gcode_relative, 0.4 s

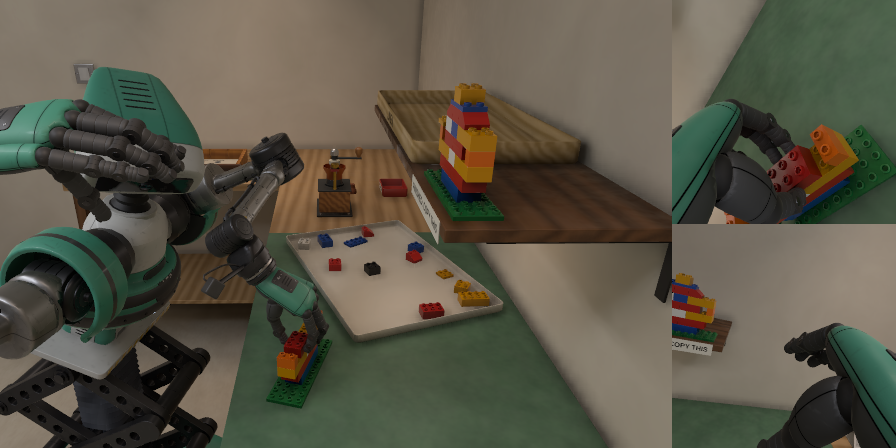R 405 -441 464, 58 42 -70, 80 -12 58, 96, tips 15 -12 123, 21 106 124, 4 106 125, -13 107 122, -28 104 102. L 477 -138 83, 3 16 -99, -99 11 -2, 30, tips 14 -23 125, 24 -68 125, 5 -68 125, -10 -42 56, -22 -42 51. Base. Camera 683 -865 621, -17 91 -39, 98 19 1

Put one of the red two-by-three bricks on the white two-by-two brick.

T2 G91 G1 X33.2 Y34.9 Z32.1 A-0.1 B0.0 C-9.1 S38.7
T2 M100 (thumb) 0.9 3.7 -0.1
T2 M100 (index) 0.1 -4.8 0.0
T2 M100 (middle) 0.5 -5.6 0.2
T2 M100 (ring) 0.7 2.2 4.9
T2 M100 (little) -0.3 0.8 4.4
